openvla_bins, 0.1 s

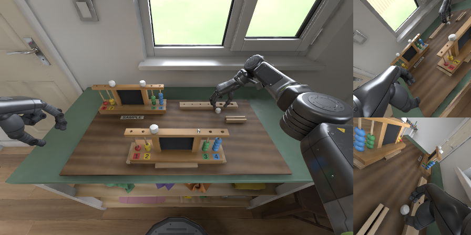R 224 -64 652, -1 69 72, -100 0 -1, 39, tips 15 20 124, 24 74 125, 6 74 125, -10 40 66, -22 39 60. L -329 41 328, 0 69 72, -26 69 -67, 37, tips 15 -20 124, 24 -72 125, 6 -73 125, -10 -40 66, -22 -39 59. Base. Head 0 37. Camera 489, 0 -69 -72

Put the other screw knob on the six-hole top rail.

128 130 130 128 128 128 104 128 128 128 128 128 128 128 128 128 128 128 128 128 128 128 128 128 128 128 128 128 100 128 128 128 128 128 128 128 128 128 128 128 128 128 128 128 128 128 128 128 128
